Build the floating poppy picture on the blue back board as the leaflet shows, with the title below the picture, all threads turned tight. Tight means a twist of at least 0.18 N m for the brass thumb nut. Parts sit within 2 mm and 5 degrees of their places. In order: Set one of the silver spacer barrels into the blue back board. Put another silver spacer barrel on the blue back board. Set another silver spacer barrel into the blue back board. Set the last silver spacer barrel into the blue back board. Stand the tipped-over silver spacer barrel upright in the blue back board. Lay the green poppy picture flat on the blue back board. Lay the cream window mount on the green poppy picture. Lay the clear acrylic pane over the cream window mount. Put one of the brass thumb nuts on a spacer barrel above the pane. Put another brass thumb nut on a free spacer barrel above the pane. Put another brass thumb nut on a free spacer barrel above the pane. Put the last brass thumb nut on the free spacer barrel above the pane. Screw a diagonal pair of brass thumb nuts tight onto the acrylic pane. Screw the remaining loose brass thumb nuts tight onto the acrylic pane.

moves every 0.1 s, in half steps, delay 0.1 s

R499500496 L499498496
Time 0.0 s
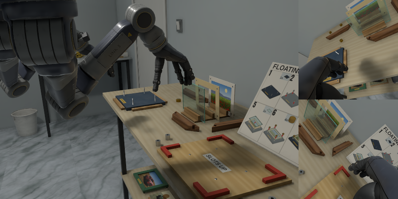C517 R521556469500600500577500563096t515488623i521606624m504606625r487607622l472604602e448556442 L453561538500600500423500437096t515512623i521394624m504394625r487393622l472396602e373559518

hold
Li501500500r500511501l500502501
R501498497 L501498497i502500500m501500500r500542494l502524507
Lm502500500r502564467l506554496
Li502500500r503553447l507562468
Lr502526452l504540454
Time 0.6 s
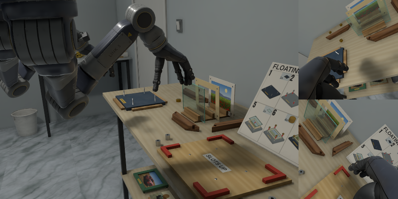C517 R521556469500600500577500563096t515488623i521606624m504606625r487607622l472604602e448556442 L453561538500600500423500437096t515512623i523395624m505394625r488435615l474420609e373559518

Ll502514464
Lr500500493
Lr500500498l501500497
Ll501500498
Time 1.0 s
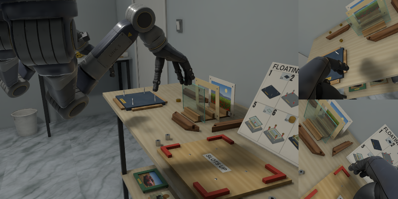C517 R521556469500600500577500563096t515488623i521606624m504606625r487607622l472604602e448556442 L453561538500600500423500437096t515512623i524395624m506394625r490460568l478462564e373559518

Ri501500500r500489501l500498501 Lr500499499l501500498
Ri502500500m501500500r500458494l502476507
Rm502500500r502436467l506446496 Ll500500498
Rm502500500r503447447l507438468
Ri501500500r502475452l504460454
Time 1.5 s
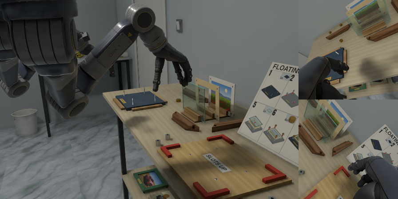C517 R521556469500600500577500563096t515488623i523605624m505606625r488565615l474579609e448556442 L453561538500600500423500437096t515512623i524395624m506394625r490460566l479462562e373559518

Rl502486464 Ll500499499
Rr500500493
Rr500500498l501500497
Rl501500498
